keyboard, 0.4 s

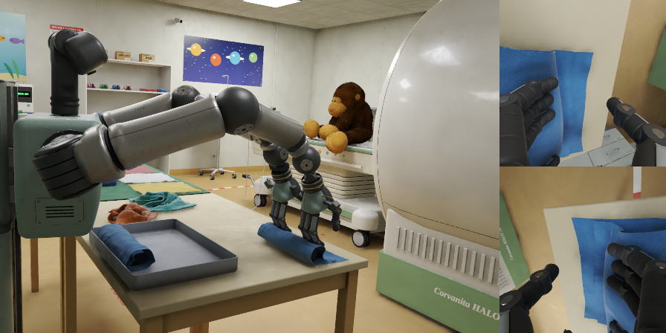R 237 361 1216, 33 92 22, -78 40 -49, 65, tips 0 -39 145, 23 38 147, 0 44 146, -23 38 146. L 160 362 1338, 32 92 21, 78 -38 49, 66, tips 0 40 145, 23 -38 146, 0 -44 146, -23 -43 146. Base. Camera 1233, 1 15 99, 100 -5 0

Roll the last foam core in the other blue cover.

R> d4 r3 w2 l1 x5 middle 0 -4 0 L> d4 r2 w2 i1 l1 x5 middle 0 4 0 ring 0 3 0
